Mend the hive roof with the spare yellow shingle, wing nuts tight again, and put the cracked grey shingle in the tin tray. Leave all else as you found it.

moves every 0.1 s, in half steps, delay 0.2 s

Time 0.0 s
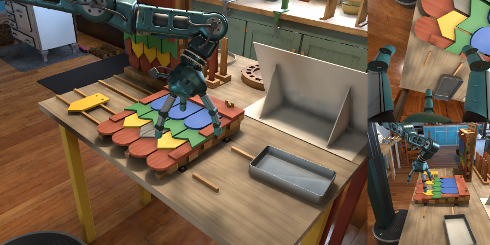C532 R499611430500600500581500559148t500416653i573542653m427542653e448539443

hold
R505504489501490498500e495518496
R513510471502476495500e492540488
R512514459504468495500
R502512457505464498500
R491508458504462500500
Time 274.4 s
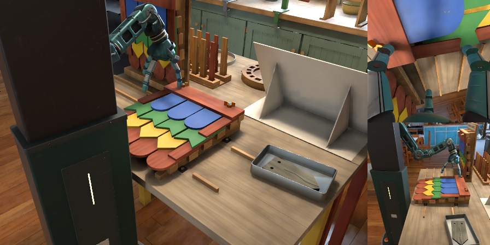C532 R472628534483599498402483491148t500417653i573542652m427542652e427587484

R530498496t500497499
R521498488t500495498
R512500488t500494498
R506500492t500494498
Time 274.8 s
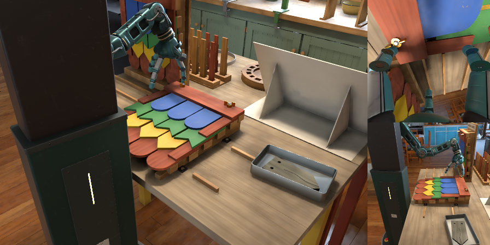C532 R478629536482598498402482489148t500420654i573542652m427542652e431585485

R504500495t500494498
Rt500494497
Rt500494497
hold
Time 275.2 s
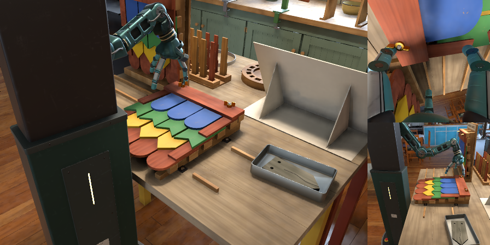C532 R479629536482598498402482488148t500418653i573542652m427542652e431585485

Rt500494498
hold
R505498494
R506500492
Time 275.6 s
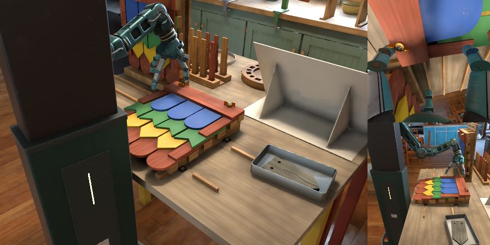C532 R479629535482598498402482488148t500416652i573542652m427542652e431585485

hold
Rt500496499
hold
hold
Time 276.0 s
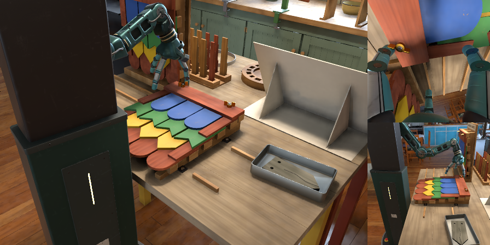C532 R479629535482598498402482487148t500415652i573542652m427542652e431585485

R506500492
R505500489
R505500489
Rt500497498
hold
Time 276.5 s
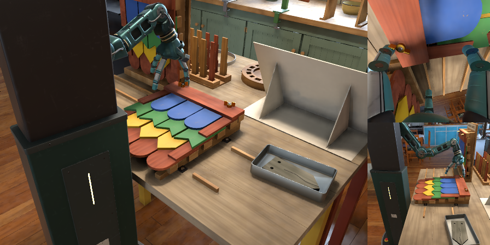C532 R479629535482598499402482487148t500415653i573542652m427542652e431585484

hold
R504500491
R505500489
Rt500496499
R503500493
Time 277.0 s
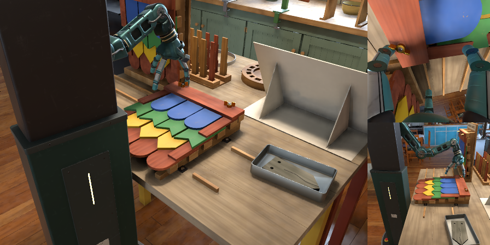C532 R480629534482598499402482487148t500416652i573542652m427542652e431585484

R497500503
R488498512
R490488513
R495476506t500502500
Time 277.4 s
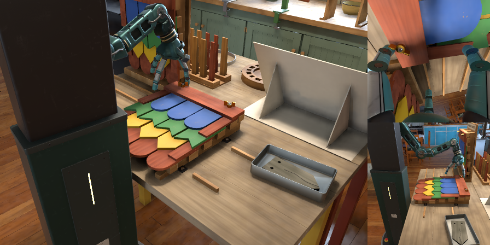C532 R479629535482598498402482488148t500413652i573542652m427542652e431585485

R499466502t500503501
R492462498t500503501
R459460499
R423460495
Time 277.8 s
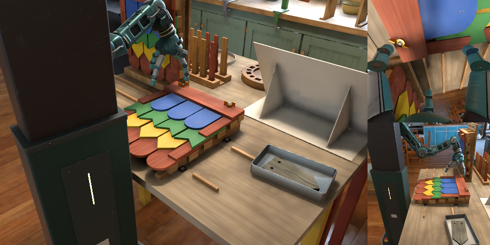C532 R478623536483598498402483489148t500414652i573542652m427542652e431584486

R403460495503500497500
R399462495509500495500
R399462495511500494500
R404462493512500497500
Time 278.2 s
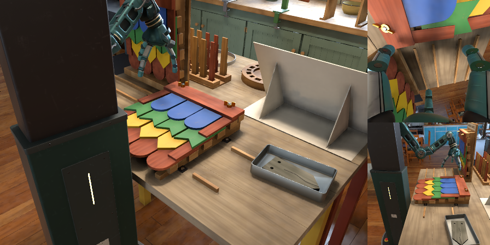C532 R462615536485599501402485488148t500415652i573542652m427542652e422589484

R421468495512500499500
R443478496512500499500
R469488497
hold
